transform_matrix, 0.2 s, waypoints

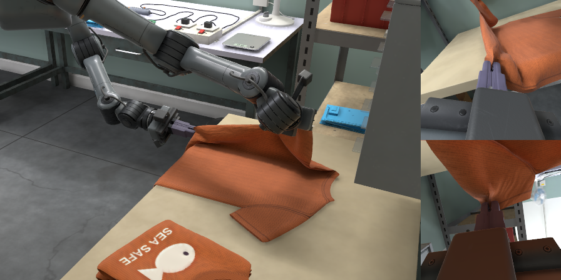R 585 -507 889, 66 62 -41, -68 73 0, 3. L 376 -297 770, 68 -73 0, -65 -60 -46, 3. Base. Camera 25 -1396 1366, 30 83 -47, 95 -32 4
right matrix: -0.302 -0.684 0.664 0.585 -0.283 0.729 0.623 -0.507 -0.911 0.000 -0.414 0.889; gripper: 0.003
left matrix: -0.332 -0.654 0.680 0.376 -0.313 -0.604 -0.733 -0.297 0.890 -0.457 -0.004 0.770; gripper: 0.003
base: 0.000 0.000 0.000

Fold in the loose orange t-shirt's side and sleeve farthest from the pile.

right matrix: -0.284 -0.746 0.602 0.600 -0.319 0.666 0.674 -0.492 -0.904 -0.001 -0.427 0.889
left matrix: -0.375 -0.615 0.694 0.383 -0.368 -0.588 -0.720 -0.291 0.851 -0.525 -0.006 0.769; gripper: 0.002
